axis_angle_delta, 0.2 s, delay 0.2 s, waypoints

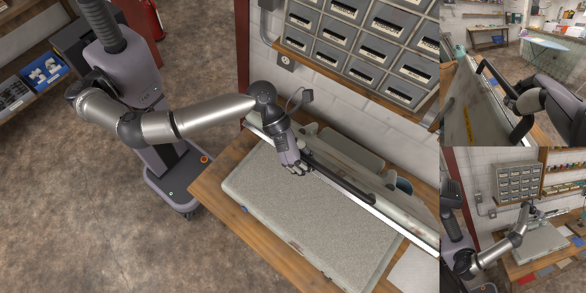R 680 77 438, 55 43 -72, 54 -84 -9, 1, tips 16 36 101, 17 52 105, 4 48 103, -10 49 102. Camera 738 -230 1049, -37 29 -88, 74 67 -9

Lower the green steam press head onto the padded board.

position: 0.0 -7.5 -8.4; rotation: -0.56 0.82 0.14 4.8; gripper: 0.0; thumb: -0.3 1.3 -0.5; index: 0.0 -1.3 -0.4; middle: 0.0 -0.1 -0.1; ring: 0.0 -0.1 0.0
